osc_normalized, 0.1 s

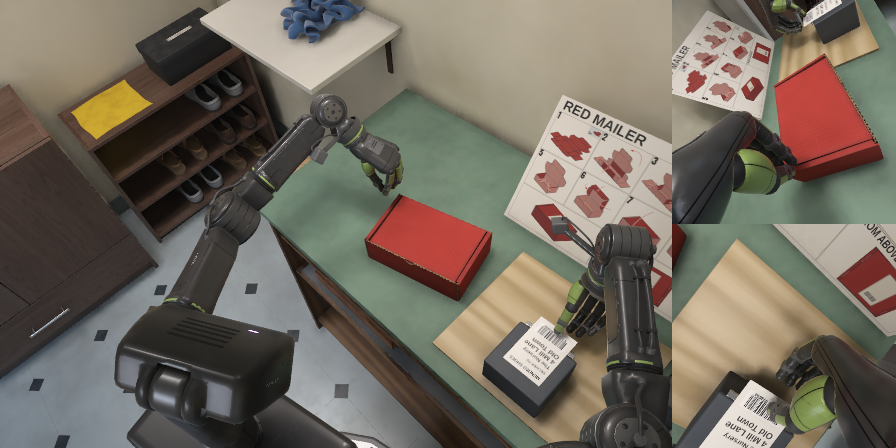R 515 -289 87, -68 17 -71, 69 -16 -70, 27, tips 15 26 125, 21 68 125, 4 68 125, -12 68 122, -27 70 109. L 615 159 137, 0 -1 -100, -19 98 -1, 0, tips 15 -43 124, 22 -52 126, 4 -50 125, -13 -51 121, -28 -53 109. Base. Camera 16 -304 1025, 41 45 -79, 56 -81 -17

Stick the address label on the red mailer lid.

[-0.030, 0.009, 0.000, 0.000, 0.000, 0.000, 0.59, 0.000, -0.011, 0.006, 0.000, -0.014, 0.000, 0.000, -0.021, 0.000, 0.000, -0.011, 0.000, 0.000, -0.016, 0.000, 0.000, 0.000, 0.000, 0.000, 0.000, 0.000, 1.00, 0.000, 0.000, 0.000, 0.000, 0.000, 0.000, 0.000, 0.000, 0.000, 0.000, 0.000, 0.000, 0.000, 0.000, 0.000, 0.000, 0.000, 0.000]
